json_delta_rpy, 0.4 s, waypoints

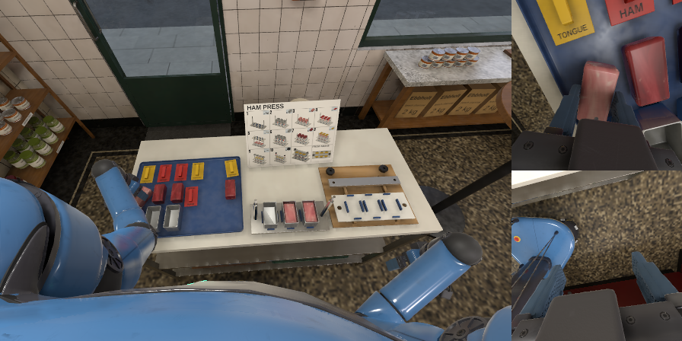R 317 -444 982, 0 0 -100, 23 -97 0, 94. L 417 582 908, 10 -3 -99, -23 -97 0, 45. Base. Camera 99 13 1744, 54 10 -84, 19 -98 0

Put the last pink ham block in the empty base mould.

{"right": {"position": {"x": -0.1, "y": -0.1, "z": 0.0}}, "left": {"position": {"x": 0.7, "y": 1.1, "z": 22.7}, "rotation": {"roll": 0.7, "pitch": -0.9, "yaw": 0.5}, "grip": 0.36}}
